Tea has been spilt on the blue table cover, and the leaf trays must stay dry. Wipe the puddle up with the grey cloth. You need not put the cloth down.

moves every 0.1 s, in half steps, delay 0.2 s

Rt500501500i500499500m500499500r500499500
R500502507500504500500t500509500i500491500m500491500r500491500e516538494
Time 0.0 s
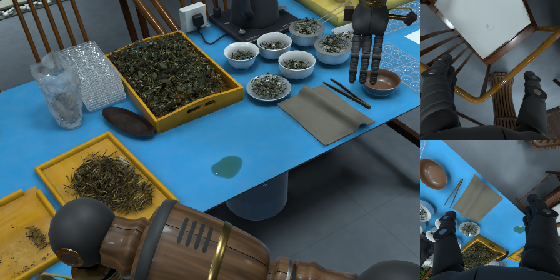C541 R575671505500600500476500403126t500425645i523574647m500574647r477574647e652574501 L455671336500600500524500597126t500576645i523426647m500426647r477426647e538622315

R497508512500508500500t500512500i500488500m500488500r500488500
R494514513500510500500t500511499i500489499m500489499r500489499
R491522521500518500500t500508499i500490499m500490499r500490499
R486534534502526501500t500507500i500489500m500489500r500489500
R481542540502532501500t500506500i500488500m500488500r500488500
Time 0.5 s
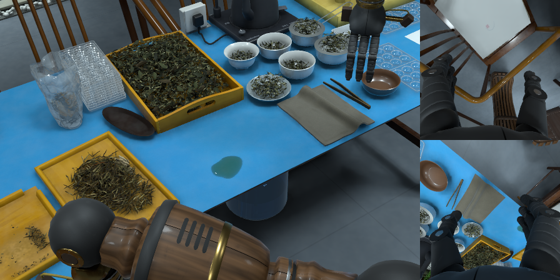C541 R574674509500600499467499406104t500438645i523559647m500559647r477559647e656594497 L455671336500600500524500597126t500576645i523426647m500426647r477426647e538622315

R482544543501534498500t500507500i500488500m500488500r500488500
R482542543501534498500t500507500i500488500m500488500r500488500
R482542543502534501500t500508499i500488500m500488500r500488500
R485540542502534501500t500509499i500488500m500488500r500488500
R485538538503534499500t500510500i500495500m500495500r500495500
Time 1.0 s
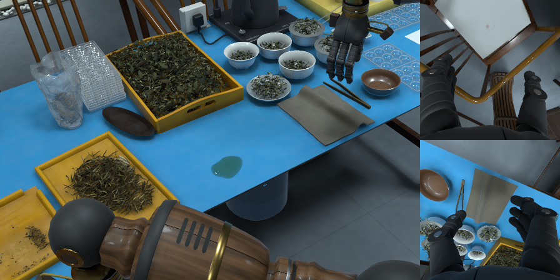C541 R569686521500600499439499421077t500447645i523541647m500541647r477541647e647617488 L455671336500600500524500597126t500576645i523426647m500426647r477426647e538622315

R487534532503534499500t500511500i500495500m500495500r500495500
R490532527502534501500t500511500
R493538526502528501500t500511500i500498500m500498500r500498500
R492550528502518501500t500508499i500495499m500495499r500495499
R490552522503512499500t500502500i500499500m500499500r500499500
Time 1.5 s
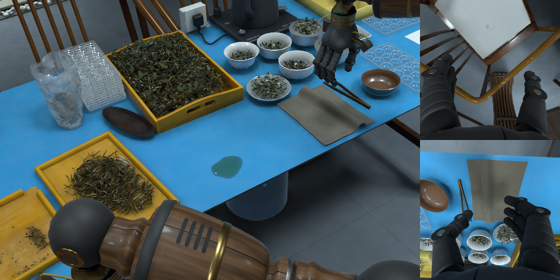C541 R565696529500600499418500443055t500461645i523533647m500533647r477533647e636625483 L455671336500600500524500597126t500576645i523426647m500426647r477426647e538622315

R495544511503508499500t500506499i500497500m500497500r500497500
R498528503502504501500t500501500i500502500m500502500r500502500
hold
R502500501i500502500m500502500r500502500
hold
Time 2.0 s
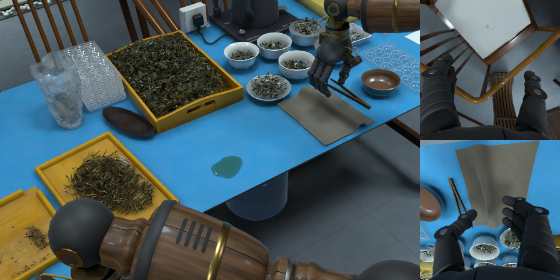C541 R564706532500600500414500449049t500466644i523532646m500532646r477532646e629629479 L455671336500600500524500597126t500576645i523426647m500426647r477426647e538622315

hold
R500504500 L500504500
R500516500e498518499 L500516500e500518500
R500532500e500536500 L501532498e500536500
R500544500e498544499 L502544501e500546500
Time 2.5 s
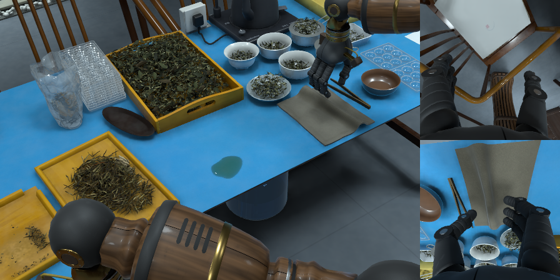C541 R564708532500600500414500449050t500466645i523533646m500533646r477533646e629630479 L455672336500600500524500597126t500576645i523426647m500426647r477426647e538624315

R500548500e497544498 L500548500e500544500
R500546500e497544498 L500548500e500542500
R501536498e502540501 L501536498e500540500
R501520498e505530503 L500518500e500532500
hold
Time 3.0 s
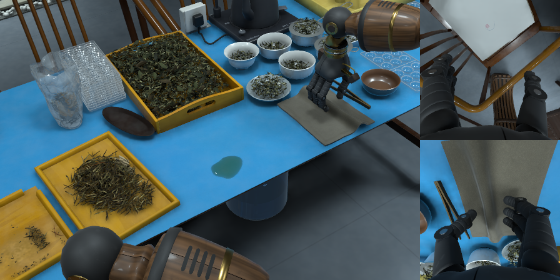C541 R564720532500600500414500449050t500466645i523533646m500533646r477533646e628642479 L455685336500600500524500597126t500576645i523426647m500426647r477426647e538636315

hold
hold
hold
hold
R500502500
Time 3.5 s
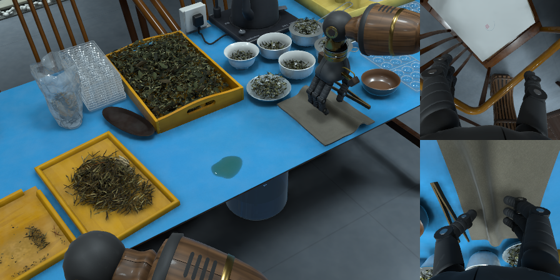C541 R564721532500600500414500449050t500466645i523533646m500533646r477533646e629644479 L455685336500600500524500597126t500576645i523426647m500426647r477426647e538637316

R500506500500502500500
R500510500
R500510500500502500500
R501510498
R503512499
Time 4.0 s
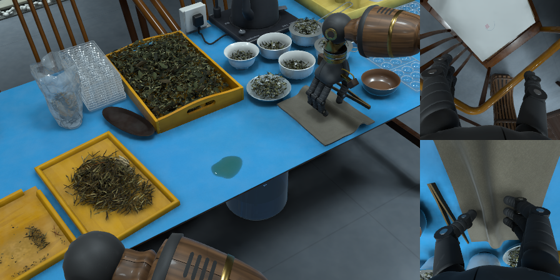C541 R564723532500600500414500450050t500466645i523533646m500533646r477533646e628644479 L455686336500600500524500597126t500576645i523426647m500426647r477426647e538637316

R502512501
R500510500
R500500500
hold
hold
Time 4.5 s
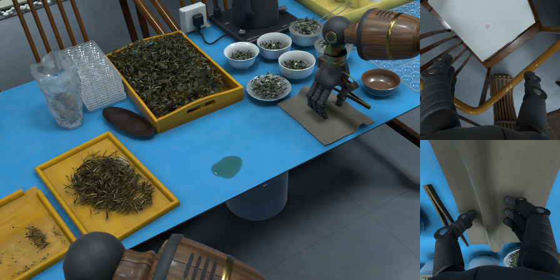C541 R564724532500600500414500450050t500465645i523533646m500533646r477533646e627645478 L455685336500600500524500597126t500576645i523426647m500426647r477426647e538637316

hold
hold
R500500500t500500501i500500501
Rt500504501i500496501m500496501r500496501
Ri500495500
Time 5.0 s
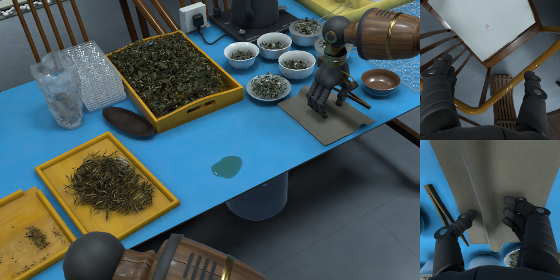C541 R564724532500600500413500450050t500465645i523533646m500533646r477533646e627645478 L455686336500600500524500597126t500576645i523426647m500426647r477426647e538637316

Rt500505500i500495500m500495500r500495500
Rt500506500i500494500m500494500r500494500
Rt500506500i500495500m500494500r500494500
Rt500506500i500494500m500494500r500494500
Rt500506500i500494500m500494500r500494500
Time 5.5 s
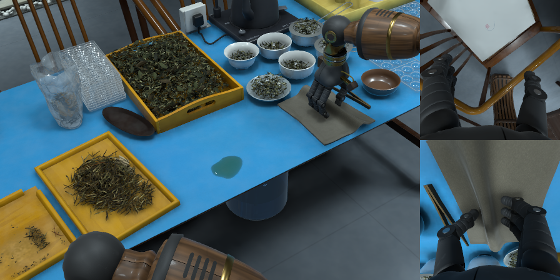C541 R564724532500600500413500450038t500471645i523527647m500527647r477527647e627645478 L455686336500600500524500597126t500576645i523426647m500426647r477426647e538637316

Rt500506500i500494500m500494500r500494500
Rt500506500i500494500m500494500r500494500
Rt500506500i500494500m500494500r500494500
Rt500506500i500494500m500494500r500494500
Rt500506499i500494499m500494499r500494499
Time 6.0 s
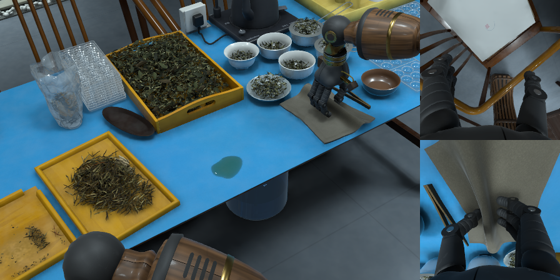C541 R564724532500600500413500450022t500479646i523519647m500519647r477519647e627645478 L455686336500600500524500597126t500576645i523426647m500426647r477426647e538637316

Rt500507499i500494499m500494499r500494499
Rt500506500i500494500m500494500r500494500
Rt500505500i500495500m500495500r500495500
Rt500505500i500495500m500495500r500495500
Rt500506500i500494500m500494500r500494500
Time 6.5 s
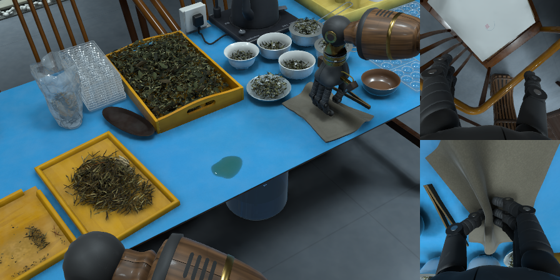C541 R564724532500600500413500450007t500486645i523512647m500511647r477511647e627645478 L455686336500600500524500597126t500576645i523426647m500426647r477426647e538637316

Rt500506500i500494500m500494500r500494500
Rt500504499i500494499m500493499r500494499
Rt500502499i500494500m500497499r500494500
Rt500505498i500499499m500495498r500499499
Rt500518492i500493497m500489495r500493497
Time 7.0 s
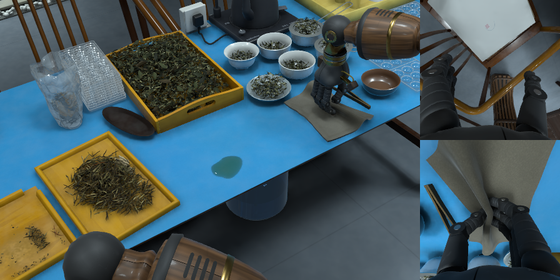C541 R564724532500600500413500450004t500487646i523504647m500509648r477504647e627645478 L455686336500600500524500597126t500576645i523426647m500426647r477426647e538637316

Rt500530484i500487493m500482492r500487493
Rt500535477i500484491m500478489r500484491
R500500500m500477489
R497490498501500503500t500532478i500493496m500475489r500493496
R496478495503500507500t500530479
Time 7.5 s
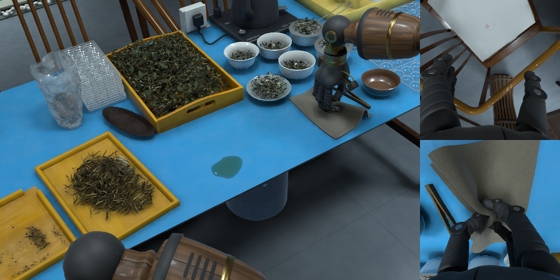C541 R564724532500600500413500450001t500494644i523491640m500512648r477491640e627645478 L455685336500600500524500597126t500576645i523426647m500426647r477426647e538637316

R494460494505500510500i500498499
R489442491507500514500i500498499
R482426484509500520500
R471420474508500522500
R453430463504500519500
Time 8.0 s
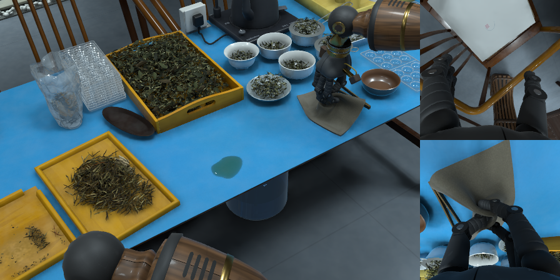C541 R561711530488599506414493450000t500497643i523490639m500514649r477490639e640640483 L455685336500600500524500597126t500576645i523426647m500426647r477426647e538637316

R438448453502500515500t500527481i500498499
R426472448498500511500m500471487
R421490445493500507500
R421498442492498505500
R421498442495498504500
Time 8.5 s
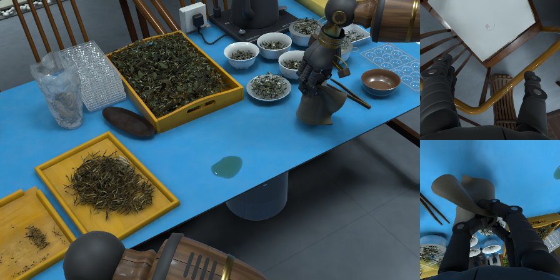C541 R543700517475597506415482450000t500498643i523489639m500514649r477489639e637643481 L455686336500600500524500597126t500576645i523426647m500426647r477426647e538637316

R421498442495500504500
R422500443495500504500
R421500442495500504500
R421500442494500506500
R422502443494498506500
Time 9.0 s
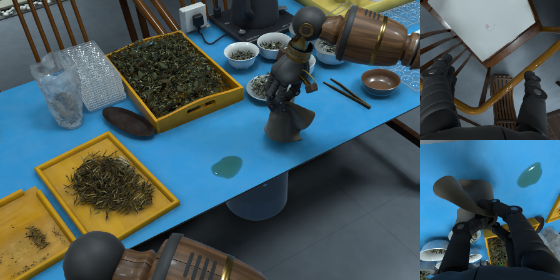C541 R521700501472596501417476450000t500498643i523489639m500515649r477489639e616652468 L455686336500600500524500597126t500576645i523426647m500426647r477426647e538637316

R422506443494498506500
R422512443
R426518445498500503500
R435520453
R447520461499500502500i500498499
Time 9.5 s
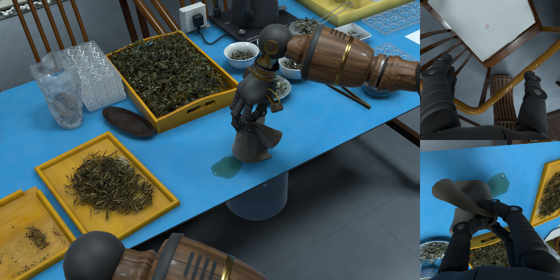C541 R499703485468595495418470451000t500498643i523489639m500515649r477489639e597653454 L455686336500600500524500597126t500576645i523426647m500426647r477426647e538637316

R462516471499500502500
R474512481499500502500
R488504490
hold
hold
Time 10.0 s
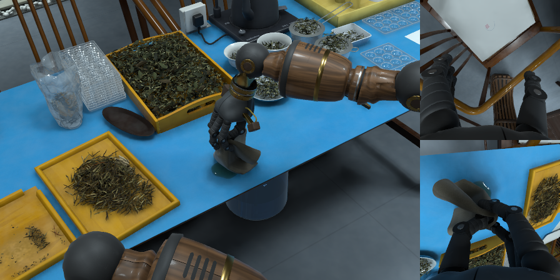C541 R489707478467594494419468451000t500498643i523489639m500515649r477489639e588650448 L455686336500600500524500597126t500576645i523426647m500426647r477426647e538637316

R502500501
hold
hold
hold
R501512498
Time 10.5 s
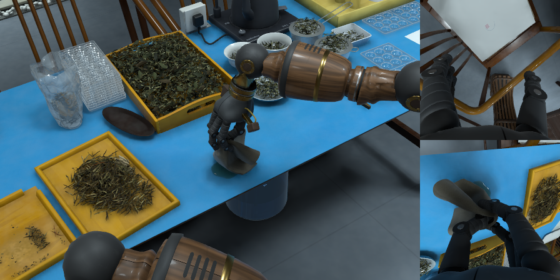C541 R489707478467594494419468451000t500498643i523489639m500515649r477489639e588651448 L455686336500600500524500597126t500576645i523426647m500426647r477426647e538637316

R503532499
R503542499499500502500
R500538500
R501524498
R501514498
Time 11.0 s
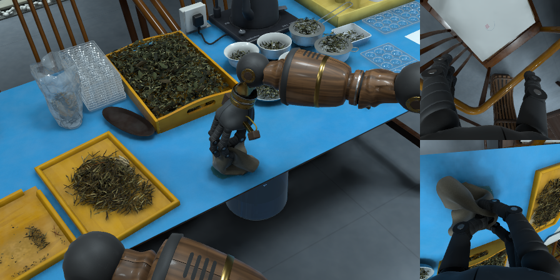C541 R489715478466594494419468451000t500498643i523489639m500515649r477489639e587651448 L455686336500600500524500597126t500576645i523426647m500426647r477426647e538637316

R503510499
R500508500
R501506498
R502502497
R507500497
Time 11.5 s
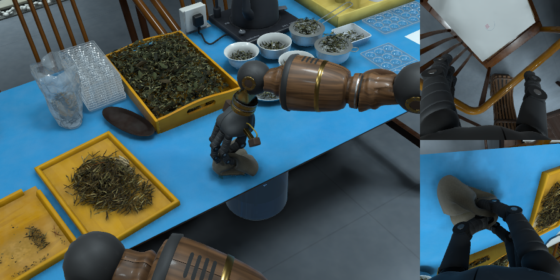C541 R490718478466594494419467451000t500498643i523489639m500515649r477489639e587651447 L455686336500600500524500597126t500576645i523426647m500426647r477426647e538637316

R509500501
R509500508
R509500513
R502502515
R494502517
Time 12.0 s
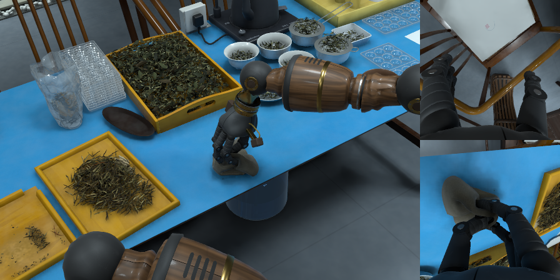C541 R492719479466594494419468451000t500498643i523489639m500515649r477489639e589652448 L455686336500600500524500597126t500576645i523426647m500426647r477426647e538637316

R486500515
R476502508
R468500494
R467500477
R476502463
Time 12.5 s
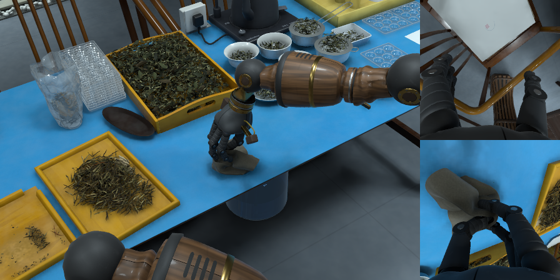C541 R486719481466594494419467451000t500498643i523489639m500515649r477489639e582645449 L455685336500600500524500597126t500576645i523426647m500426647r477426647e538637316

R489502457
R510502459
R529504469
R542506486
R547506504
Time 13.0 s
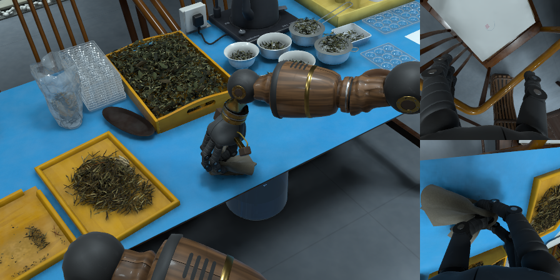C541 R486720471466594494419468451000t500498643i523489639m500515649r477489639e584650443 L455686336500600500524500597126t500576645i523426647m500426647r477426647e538637316

R544504524
R537504538
R522502547
R506502549
R487502542
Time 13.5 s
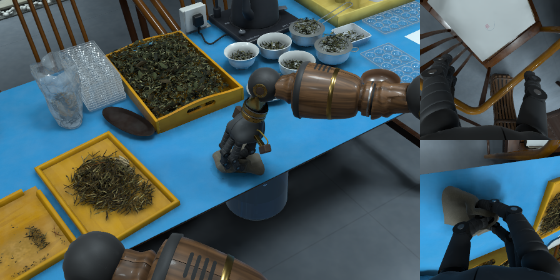C541 R496721478466594494419467451000t500498643i523489639m500515649r477489639e594655448 L455685336500600500524500597126t500576645i523426647m500426647r477426647e538637316

R471502531
R458502514
R452502493
R457502475
R464500463
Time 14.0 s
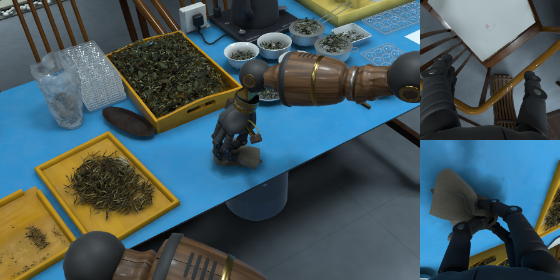C541 R488722484466594493419467451000t500498643i523489639m500515649r477489639e581644450 L455686336500600500524500597126t500576645i523426647m500426647r477426647e538637316

R478502453
R494502451
R515504458
R531502470
R542504486
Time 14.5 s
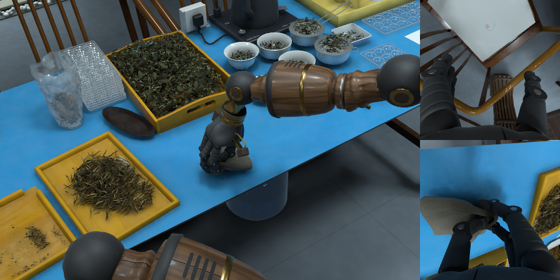C541 R484722473466594494419468451000t500499643i523489639m500515650r477489639e581647444 L455686336500600500524500597126t500576645i523426647m500426647r477426647e538637316

R547504504
R549504524
R546504539
R537504550r500497499
R529504559
